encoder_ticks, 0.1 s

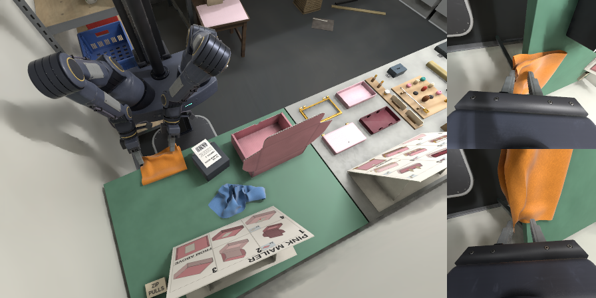R joints -7 46 -19 151 12 -45 -107, 313 -231 851, 45 -9 -89, 89 1 45, 36. L joints -23 66 22 130 40 -48 74, 316 -87 849, 42 -37 -83, 90 1 44, 26. Torso joints 563. Base. Camera 855 -50 1754, -42 17 -89, 42 91 -3
1965,2567,1833,3765,2181,1536,828,36,1784,2795,2300,3532,2502,1504,2885,26,563,0,0,2048

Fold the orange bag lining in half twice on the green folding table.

1958,2559,1828,3764,2187,1550,823,69,1786,2787,2301,3532,2508,1516,2880,59,563,0,0,2048
